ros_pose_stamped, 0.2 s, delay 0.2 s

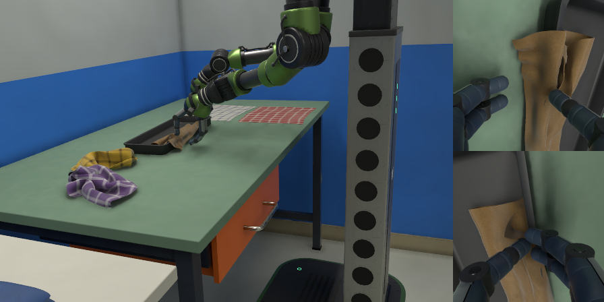R 533 -112 853, 13 0 -99, -99 -4 -13, 0, tips 0 -6 147, 12 5 148, -12 9 147. L 474 107 841, 45 5 -89, 89 9 45, 43, tips 0 31 145, 12 -30 146, -12 -30 147. Base. Camera -269 1350 1204, 41 -87 -28, -91 -42 -5
right_pose: {position: {x: 0.5328, y: -0.1121, z: 0.8534}, orientation: {x: -0.720, y: 0.691, z: -0.044, w: 0.044}}
right_gripper: {position: 0.0000}
right_thumb: {thumb_x: 0.0000, thumb_y: -0.0057, thumb_z: 0.1469}
right_index: {index_x: 0.0115, index_y: 0.0051, index_z: 0.1480}
right_middle: {middle_x: -0.0115, middle_y: 0.0091, middle_z: 0.1471}
left_pose: {position: {x: 0.4739, y: 0.1073, z: 0.8408}, orientation: {x: 0.651, y: 0.722, z: 0.174, w: 0.156}}
left_gripper: {position: 0.0435}
left_thumb: {thumb_x: 0.0000, thumb_y: 0.0308, thumb_z: 0.1455}
left_index: {index_x: 0.0115, index_y: -0.0297, index_z: 0.1462}
left_middle: {middle_x: -0.0115, middle_y: -0.0299, middle_z: 0.1466}
base: {forward: 0.0000, left: 0.0000, turn_left: 0.000}

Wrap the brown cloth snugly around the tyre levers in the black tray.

right_pose: {position: {x: 0.5341, y: -0.1121, z: 0.8523}, orientation: {x: -0.720, y: 0.691, z: -0.045, w: 0.045}}
right_gripper: {position: 0.0003}
right_thumb: {thumb_x: 0.0000, thumb_y: 0.0098, thumb_z: 0.1378}
right_index: {index_x: 0.0115, index_y: -0.0105, index_z: 0.1409}
right_middle: {middle_x: -0.0115, middle_y: -0.0070, middle_z: 0.1412}
left_gripper: {position: 0.0431}
left_thumb: {thumb_x: 0.0000, thumb_y: 0.0315, thumb_z: 0.1455}
left_index: {index_x: 0.0115, index_y: -0.0300, index_z: 0.1460}
left_middle: {middle_x: -0.0115, middle_y: -0.0303, middle_z: 0.1470}
base: {forward: 0.0001, left: 0.0000, turn_left: 0.000}
